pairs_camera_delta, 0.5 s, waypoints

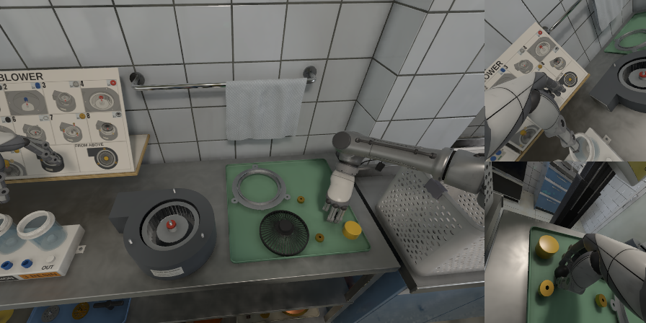R 303 173 752, 0 73 69, -48 60 -64, 22, tips 15 31 134, 26 70 135, 6 68 135, -11 44 64. L -480 37 521, 0 72 69, -26 67 -70, 104, tips 9 10 133, 25 -112 135, 6 -113 135, -11 -113 131. Base. Camera 663, 0 -73 -69

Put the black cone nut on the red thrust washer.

R: position x=-54 y=-20 z=-30 rotation rx=+0.1 ry=-4.4 rz=-4.2 grip=-15 thumb thumb_x=+1 thumb_y=+21 thumb_z=-7 index index_x=-2 index_y=-9 index_z=-3 middle middle_x=+0 middle_y=-11 middle_z=-4 ring ring_x=+0 ring_y=+3 ring_z=-3 | L: position x=+0 y=+0 z=+0 | base forward=+0 left=+0 turn_left=+0.0
